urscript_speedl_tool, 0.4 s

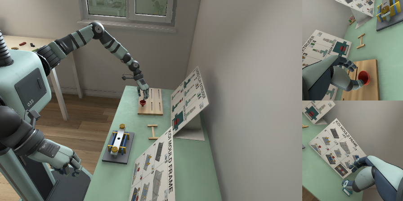R -205 463 285, 1 100 0, 99 -1 -11, 34, tips 12 16 104, 20 63 105, 5 63 105, -8 34 55. L -18 696 966, 0 100 0, -71 0 71, 34, tips 13 -16 105, 20 -63 106, 6 -63 105, -9 -34 55. Base. Camera 792, 3 60 80, 100 -6 0

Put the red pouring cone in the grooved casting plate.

speedl(in_tool([0.000, 0.000, 0.000, 0.00, 0.00, 0.00]), a=5) # right
rq_move(146) # right
set_thumb([0.000, 0.000, 0.000]) # right
set_index([0.000, 0.000, 0.000]) # right
set_middle([0.000, 0.000, 0.000]) # right
set_ring([0.000, 0.000, 0.000]) # right
speedl(in_tool([0.003, -0.004, 0.000, 0.00, 0.00, 0.00]), a=5) # left
rq_move(146) # left
set_thumb([0.000, 0.000, 0.000]) # left
set_index([0.000, 0.000, 0.000]) # left
set_middle([0.000, 0.000, 0.000]) # left
set_ring([0.000, 0.000, 0.000]) # left
set_base([0.000, 0.000, 0.000])
